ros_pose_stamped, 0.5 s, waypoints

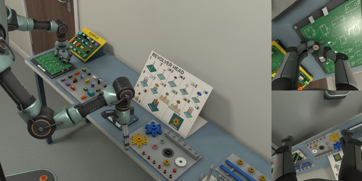R 509 -357 244, 0 0 -100, 0 100 0, 126, tips 0 -75 146, 12 74 147, -12 74 147. L 387 533 28, 1 0 -100, -100 8 -1, 13, tips 0 15 146, 12 -14 147, -12 -15 147. Base. Camera 229 -1244 1245, 27 72 -64, 95 -30 6
right_pose: {position: {x: 0.5090, y: -0.3574, z: 0.2435}, orientation: {x: 0.000, y: -1.000, z: 0.000, w: 0.001}}
right_gripper: {position: 0.1261}
right_thumb: {thumb_x: 0.0000, thumb_y: -0.0749, thumb_z: 0.1456}
right_index: {index_x: 0.0115, index_y: 0.0736, index_z: 0.1467}
right_middle: {middle_x: -0.0115, middle_y: 0.0736, middle_z: 0.1467}
left_pose: {position: {x: 0.3866, y: 0.5329, z: 0.0285}, orientation: {x: -0.677, y: 0.736, z: -0.005, w: 0.004}}
left_gripper: {position: 0.0126}
left_thumb: {thumb_x: 0.0000, thumb_y: 0.0150, thumb_z: 0.1456}
left_index: {index_x: 0.0115, index_y: -0.0144, index_z: 0.1469}
left_middle: {middle_x: -0.0115, middle_y: -0.0148, middle_z: 0.1467}
base: {forward: 0.0000, left: 0.0000, turn_left: 0.000}

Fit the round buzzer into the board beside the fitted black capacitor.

right_pose: {position: {x: 0.5092, y: -0.3575, z: 0.2434}, orientation: {x: 0.000, y: -1.000, z: 0.000, w: 0.001}}
left_pose: {position: {x: 0.3875, y: 0.5333, z: 0.0250}, orientation: {x: -0.677, y: 0.736, z: -0.005, w: 0.005}}
left_gripper: {position: 0.0001}
left_thumb: {thumb_x: 0.0000, thumb_y: 0.0058, thumb_z: 0.1417}
left_index: {index_x: 0.0115, index_y: -0.0066, index_z: 0.1440}
left_middle: {middle_x: -0.0115, middle_y: -0.0085, middle_z: 0.1446}
base: {forward: -0.0001, left: -0.0001, turn_left: 0.000}
